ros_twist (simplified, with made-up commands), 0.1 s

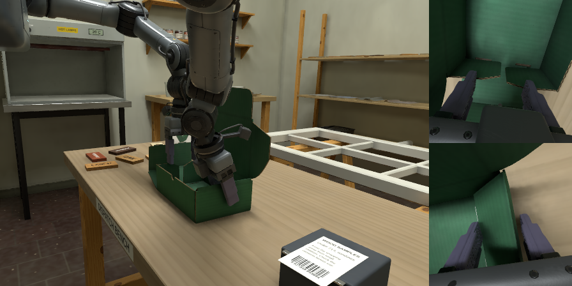R 483 -190 52, 38 10 -92, 5 -99 -9, 55. L 460 30 86, 0 0 -100, -100 -3 0, 68. Camera 124 -830 339, 44 87 -22, 89 -45 2

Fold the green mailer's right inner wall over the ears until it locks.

right_twist: {linear: {x: 0.019, y: -0.037, z: -0.024}, angular: {x: -0.23, y: -0.10, z: 0.01}}
right_gripper: {position: 0.040}
left_twist: {linear: {x: 0.000, y: 0.000, z: 0.000}, angular: {x: 0.00, y: 0.00, z: 0.00}}
left_gripper: {position: 0.068}
